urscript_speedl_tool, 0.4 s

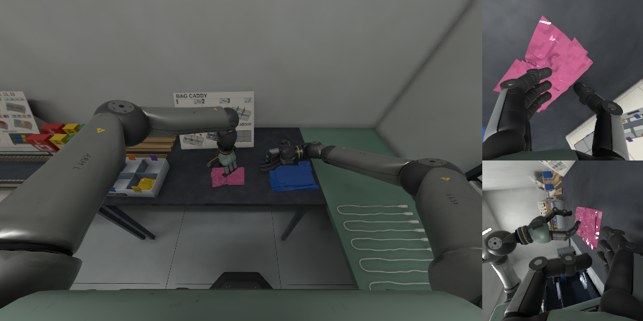R 93 547 494, -98 21 0, 21 98 0, 21, tips 0 27 111, 23 66 147, 0 66 147, -23 66 146. L -83 616 489, -13 98 14, -65 -19 73, 35, tips 0 27 145, 23 -25 147, 0 -26 147, -23 -25 147. Base. Head 0 49. Camera 1425, 0 76 66, 100 0 0

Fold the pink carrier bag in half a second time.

speedl(in_tool([0.000, 0.000, 0.000, 0.00, 0.00, 0.00]), a=5) # right
rq_move(213) # right
set_thumb([0.000, 0.000, 0.000]) # right
set_index([0.000, 0.000, 0.000]) # right
set_middle([0.000, 0.000, 0.000]) # right
set_ring([0.000, 0.000, 0.000]) # right
speedl(in_tool([0.001, -0.004, 0.028, 0.00, 0.02, -0.06]), a=5) # left
rq_move(183) # left
set_thumb([0.000, 0.000, 0.000]) # left
set_index([0.000, 0.000, 0.000]) # left
set_middle([0.000, 0.000, 0.000]) # left
set_ring([0.000, 0.000, 0.000]) # left
set_base([0.000, 0.000, 0.000])
set_head([0.00, 0.00])
